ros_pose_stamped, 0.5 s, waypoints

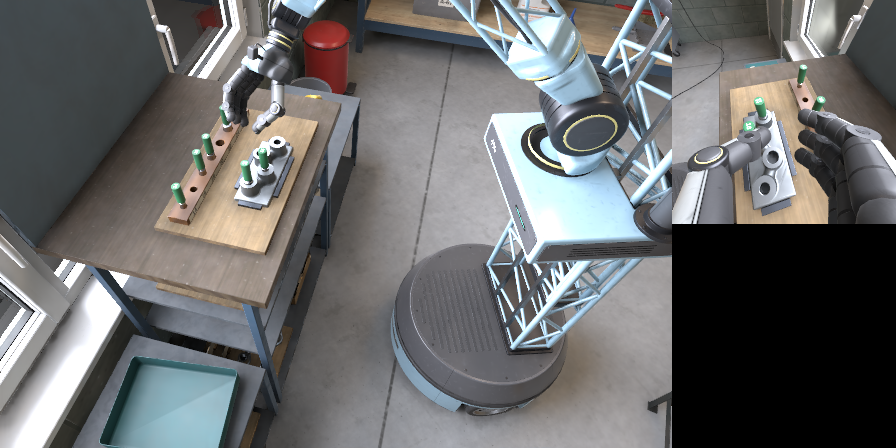R 733 -182 1018, 43 61 -66, 81 -58 0, 36, tips 0 -30 176, 30 26 177, 0 30 178, -30 27 178. Base. Camera 591 679 1771, -5 -59 -81, -100 6 2
pose: {position: {x: 0.7334, y: -0.1820, z: 1.0184}, orientation: {x: -0.810, y: -0.417, z: -0.366, w: 0.189}}
gripper: {position: 0.0361}
thumb: {thumb_x: 0.0000, thumb_y: -0.0296, thumb_z: 0.1756}
index: {index_x: 0.0303, index_y: 0.0264, index_z: 0.1775}
middle: {middle_x: 0.0000, middle_y: 0.0298, middle_z: 0.1782}
ring: {ring_x: -0.0303, ring_y: 0.0270, ring_z: 0.1777}
base: {forward: 0.0000, left: 0.0000, turn_left: 0.000}

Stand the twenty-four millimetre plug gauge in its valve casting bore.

pose: {position: {x: 0.8047, y: -0.3032, z: 1.0096}, orientation: {x: -0.809, y: -0.415, z: -0.371, w: 0.187}}
gripper: {position: 0.0362}
thumb: {thumb_x: 0.0000, thumb_y: -0.0301, thumb_z: 0.1755}
index: {index_x: 0.0303, index_y: 0.0281, index_z: 0.1779}
middle: {middle_x: 0.0000, middle_y: 0.0293, middle_z: 0.1781}
ring: {ring_x: -0.0303, ring_y: 0.0283, ring_z: 0.1777}
